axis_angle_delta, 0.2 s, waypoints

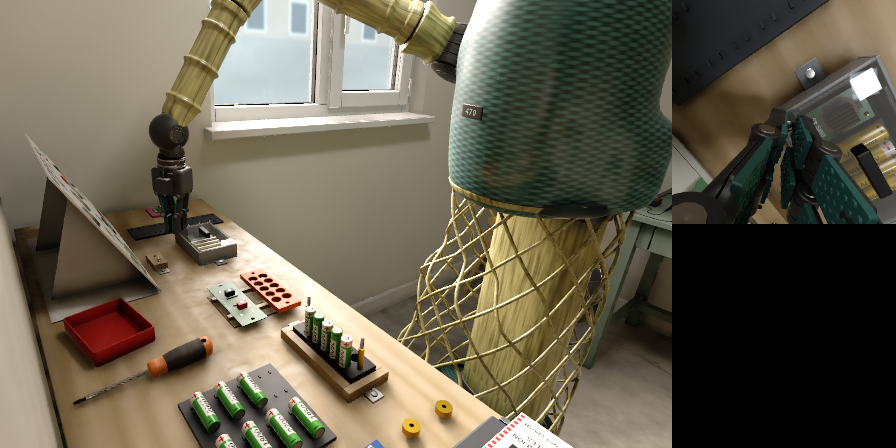R 801 -326 58, 1 -1 -100, -81 58 -2, 7. Base. Camera 872 729 484, -41 -83 -38, -91 42 6

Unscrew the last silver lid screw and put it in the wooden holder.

position: -1.3 0.1 0.0; rotation: 0.00 0.01 1.00 54.8; gripper: 0.0
base: 0.0 0.0 0.0
